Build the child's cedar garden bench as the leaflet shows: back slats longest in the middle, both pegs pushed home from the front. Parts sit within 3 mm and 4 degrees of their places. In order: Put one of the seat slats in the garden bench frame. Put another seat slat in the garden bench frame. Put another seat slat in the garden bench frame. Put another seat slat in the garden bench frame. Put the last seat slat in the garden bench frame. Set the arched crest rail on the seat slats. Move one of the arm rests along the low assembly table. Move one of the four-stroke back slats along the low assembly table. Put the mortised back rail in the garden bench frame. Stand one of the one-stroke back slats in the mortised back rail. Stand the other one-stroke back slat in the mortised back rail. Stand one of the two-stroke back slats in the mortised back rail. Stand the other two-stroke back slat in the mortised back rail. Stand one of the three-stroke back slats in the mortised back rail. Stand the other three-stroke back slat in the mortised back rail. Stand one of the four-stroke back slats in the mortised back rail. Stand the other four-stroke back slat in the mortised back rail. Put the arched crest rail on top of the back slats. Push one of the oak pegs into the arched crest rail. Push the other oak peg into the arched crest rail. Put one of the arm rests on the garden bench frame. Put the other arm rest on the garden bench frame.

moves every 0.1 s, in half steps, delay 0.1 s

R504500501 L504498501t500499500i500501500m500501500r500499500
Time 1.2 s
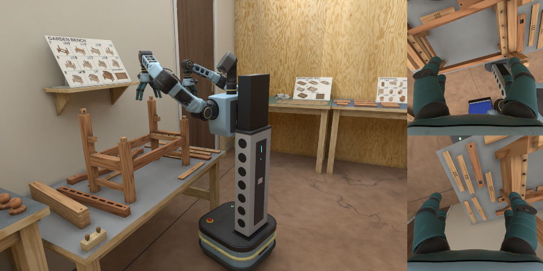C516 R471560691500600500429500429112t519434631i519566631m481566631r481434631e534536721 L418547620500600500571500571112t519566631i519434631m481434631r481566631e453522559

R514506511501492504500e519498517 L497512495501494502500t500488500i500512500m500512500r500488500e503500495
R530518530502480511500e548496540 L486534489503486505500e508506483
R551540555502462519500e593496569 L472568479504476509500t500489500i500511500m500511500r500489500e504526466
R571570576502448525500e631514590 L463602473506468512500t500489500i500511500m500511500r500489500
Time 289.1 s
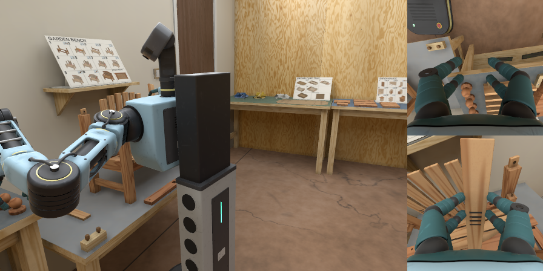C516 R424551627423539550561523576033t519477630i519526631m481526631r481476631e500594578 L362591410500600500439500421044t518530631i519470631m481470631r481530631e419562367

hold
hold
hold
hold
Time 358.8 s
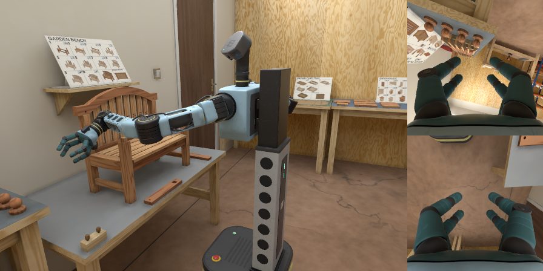C516 R567590675500600500414500551044t519470631i519530631m481530631r481470631e626567638 L364586484455547424589531467049t519532631i519468631m481468631r481532631e446560477

L557574421560448506500
L556574425558448505500
L554574426558446505500
L554572428558444505500
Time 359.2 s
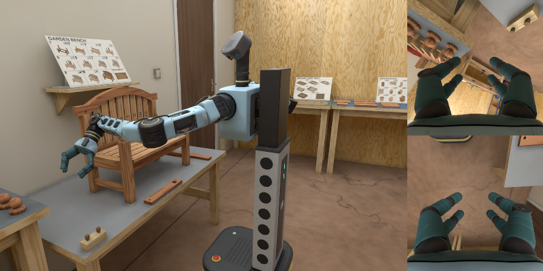C516 R567590675500600500414500551044t519470631i519530631m481530631r481470631e626567639 L373599472474569433592539503049t519532631i519468631m481468631r481532631e451561468

L551572432558444505500
L548570433558444505500
L546570437557444503500
L543570440557442503500
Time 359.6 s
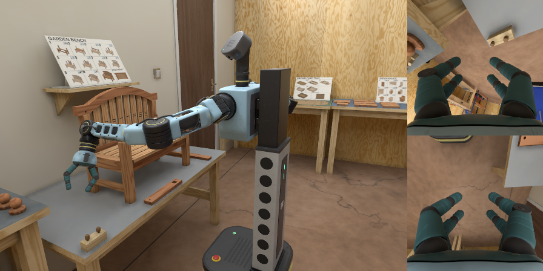C516 R567590675500600500414500551044t519470631i519530631m481530631r481470631e626567639 L380611462489587451584534541049t519532631i519468631m481468631r481532631e457559460

L540572442557442503500
L538576443557442503500
L537580445553446502500
L534584450549452503500
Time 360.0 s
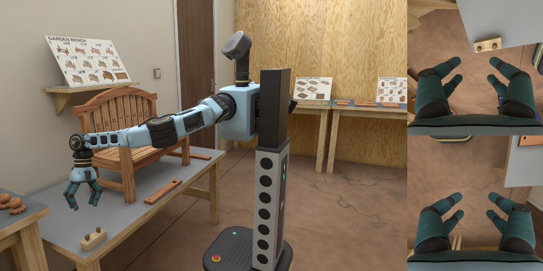C516 R567590675500600500414500551044t519470631i519530631m481530631r481470631e626567639 L387623453499597477566518573049t519532631i519468631m481468631r481532631e461557455

L528584459538460503500
L519576470528472504500
L513558480516482502500
L506536491508492502500
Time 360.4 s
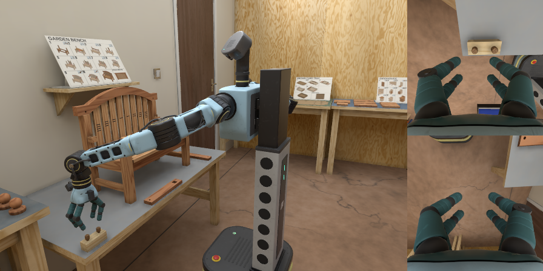C516 R567590675500600500414500551044t519470631i519530631m481530631r481470631e626567639 L391636448501600498550502587049t519532631i519468631m481468631r481532631e463558453

hold
hold
hold
hold
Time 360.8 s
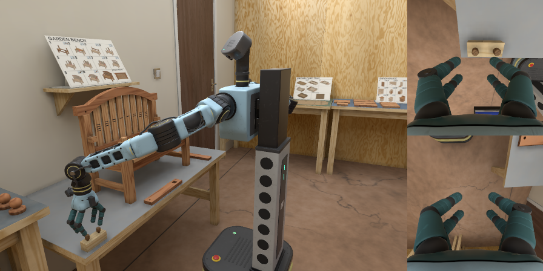C516 R567590675500600500414500551044t519470631i519530631m481530631r481470631e626567639 L391639447500600500547500588049t519532631i519468631m481468631r481532631e463560454

L502498499
Lt500499500i500501500m500501500r500498500
L502510500t500495500i500505500m500505500r500495500
L501528502r500495500
L501544502t500495500i500505500m500505500r500494500
L500548500t500495500i500505500m500505500r500495500
L500546500t500495499i500507498m500507498r500492498
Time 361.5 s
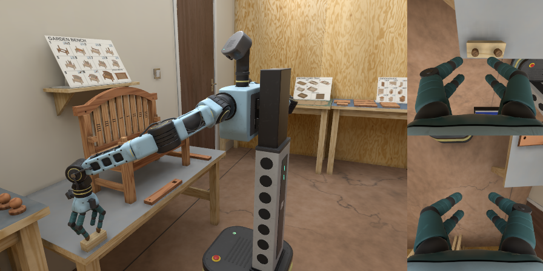C516 R567590675500600500414500551044t519470631i519530631m481530631r481470631e626567639 L391642447500600500548500588040t519527631i519472631m481472631r481527631e463562455

L502540500t500485495i500524492m500524492r500477492
L502530500t500494499i500509498m500509498r500490498
Lt500503502i500496502m500496502r500505502
Lt500508503r500512504
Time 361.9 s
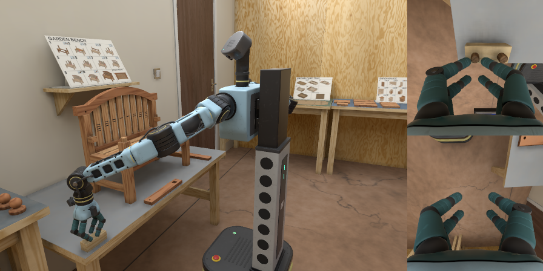C516 R567590675500600500414500551044t519470631i519530631m481530631r481470631e626567639 L391649447500600500548500588012t519516628i519488627m481488627r481511627e461566458

hold
hold
Lr500502500
hold
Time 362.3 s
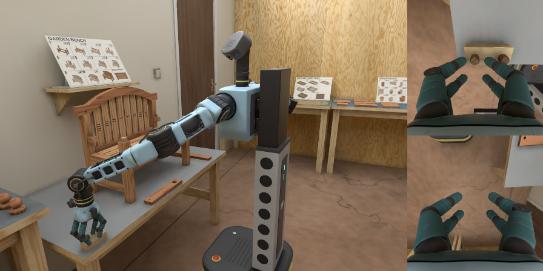C516 R567590675500600500414500551044t519470631i519530631m481530631r481470631e626567639 L391650447500600500548500588031t519524631i519477631m481477631r481523631e461567458

hold
hold
L501500502
hold
hold
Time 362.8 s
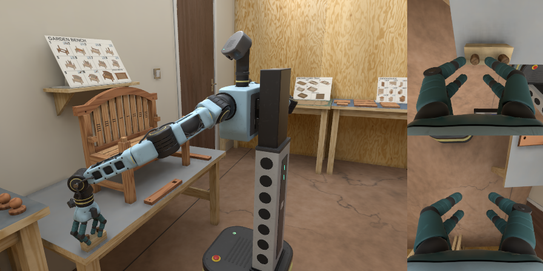C516 R567590675500600500414500551044t519470631i519530631m481530631r481470631e626567639 L391650447500600500548500588031t519524631i519477631m481477631r481523631e461567458

hold
Lt500498500i500502500m500502500r500499500
Lt500495500i500506500m500506500r500495500
Lt500495500
Lt500495500i500506500m500506500r500495500
Lt500495500i500506500m500506500r500495500
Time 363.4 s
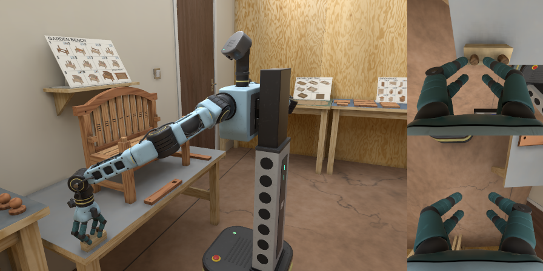C516 R567590675500600500414500551044t519470631i519530631m481530631r481470631e626567639 L391651447500600500548500588025t519521631i519480631m481480631r481521631e461567458

Lt500495500i500506500m500506500r500495500
Lt500495500i500506500m500506500r500495500
Lt500499500i500501500m500506500r500495500
L502498500m500506500r500495500
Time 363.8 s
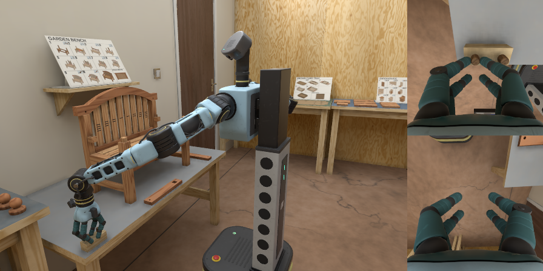C516 R567590675500600500414500551044t519470631i519530631m481530631r481470631e626567639 L391650447500600500548500588013t519515632i519486632m481487631r481515631e461567458

Lm500506500r500495500
Lm500505500r500495500
Lr500495500
Lr500495500
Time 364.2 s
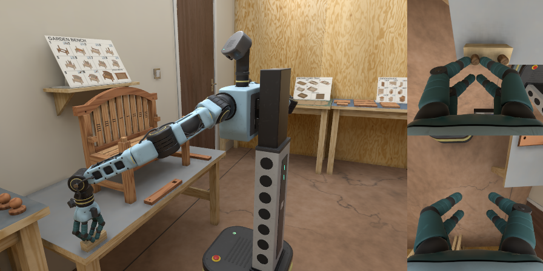C516 R567590675500600500414500551044t519470631i519530631m481530631r481470631e626567639 L391650447500600500548500588014t519515632i519485632m481494631r481509631e461567458

Lt500494498i500509497m500507497r500494497
Lt500491497i500514495m500512494r500490495
L500482500t500493498i500511496m500510495r500493496
L500458500t500493498i500511496m500510495r500492496
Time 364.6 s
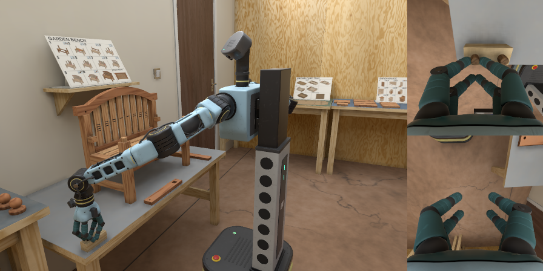C516 R567590675500600500414500551044t519470631i519530631m481530631r481470631e626567639 L391650447500600500548500588012t519514631i519486632m481495631r481507631e461567458

L500434502
L499416506501502502500t500493497i500512495
L489408528497508512500t500492497i500513495m500511495r500490495
L472404559492520525500t500491496i500515493m500513493r500488494
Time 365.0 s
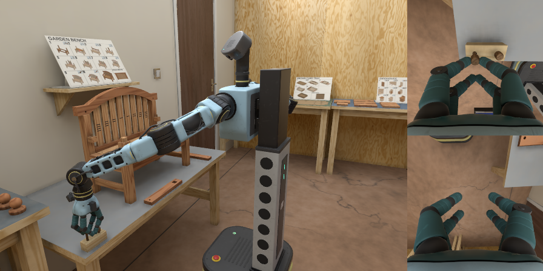C516 R567590675500600500414500551044t519470631i519530631m481530631r481470631e626567639 L391643448500600500548500588011t519514631i519486632m481495631r481507631e463562455

L455412596485532538500t500490496i500517492m500515492r500486493
L442426624481542547500t500489495i500519491m500517491r500484492
L436434641479548555500t500488495i500520491m500518490r500483491
L433434647478550559500t500487494i500521490m500519489r500482490
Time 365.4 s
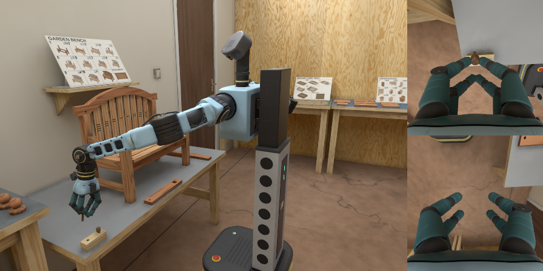C516 R567590675500600500414500551044t519470631i519530631m481530631r481470631e626567639 L386631456487599495556511582010t519513631i519487631m481496631r481507631e466553451

L438424644480550561500
L445410641481550563500t500488495
L454396635483550564500
L461386635483552564500
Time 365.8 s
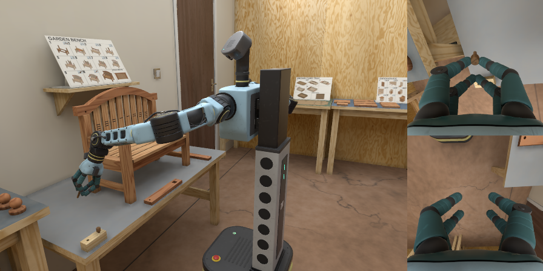C516 R567590675500600500414500551044t519470631i519530631m481530631r481470631e626567639 L374618481453588491568543560010t519513630i519487631m481496631r481507630e466552451

L465380632485552564500
L469380632485550564500
L478380630485550566500
L487380626487550567500
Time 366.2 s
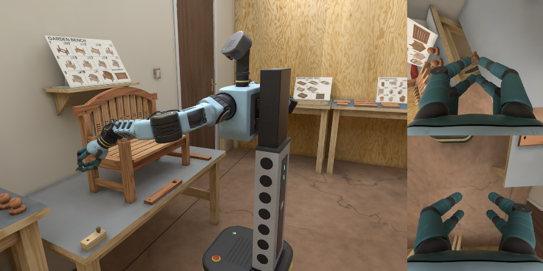C516 R567590675500600500414500551044t519470631i519530631m481530631r481470631e626567639 L367600501425566501562569537010t519513630i519487631m481496631r481507630e465552451

L501380621487550567500
L515378614487550567500
L526378609485550566500
L533378604485548566500
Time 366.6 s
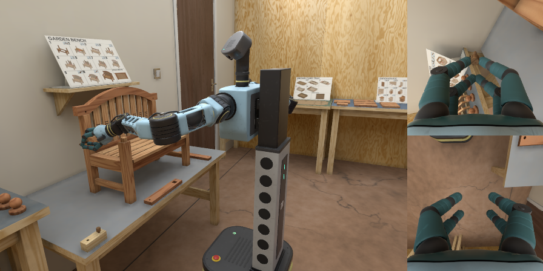C516 R567590675500600500414500551044t519470631i519530631m481530631r481470631e626567639 L366584519411542516545587520010t519513630i519487631m481496631r481507630e464554452

L524386602486546560500e488504509
L506400598487540555500
L483422584491530541500
L464450568493520529500
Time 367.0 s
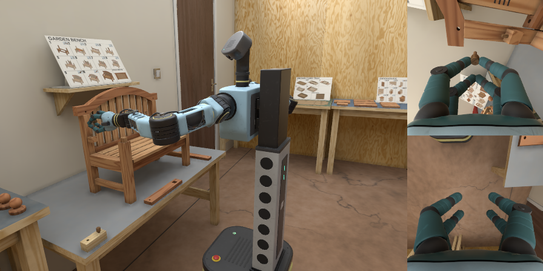C516 R567590675500600500414500551044t519470631i519530631m481530631r481470631e626567639 L370565536408513537516599504010t519513630i519487631m481496631r481507630e463555453

L463472545
hold
hold
hold
